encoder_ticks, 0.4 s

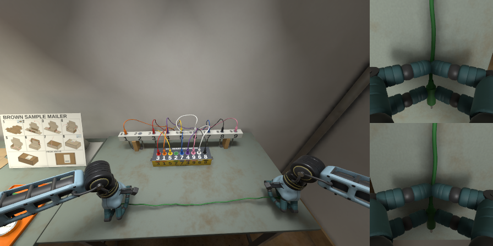R joints 78 91 -100 118 -98 69 -152, 357 -387 829, 0 5 -100, 100 1 0, 0, tips 19 -6 108, 19 7 108, -19 10 107, -19 -11 107. L joints 61 71 -83 128 -109 77 -122, 355 240 828, 0 -4 -100, -100 0 0, 0, tips 19 5 108, 19 -7 108, -19 -11 107, -19 11 107. Torso joints 678. Base. Camera 139 -3 1394, 81 -3 -59, -3 -100 0
2930,3080,913,3388,930,2832,315,0,19,-6,108,19,7,108,-19,10,107,-19,-11,107,2746,2858,1098,3499,811,2928,655,0,19,5,108,19,-7,108,-19,-11,107,-19,11,107,678,0,0,2048

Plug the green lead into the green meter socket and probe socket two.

2936,3084,923,3395,938,2849,316,0,19,2,102,19,-6,98,-19,0,99,-19,-1,99,2755,2859,1107,3504,825,2942,656,0,19,-2,102,19,5,98,-19,-1,99,-19,0,99,678,0,0,2048
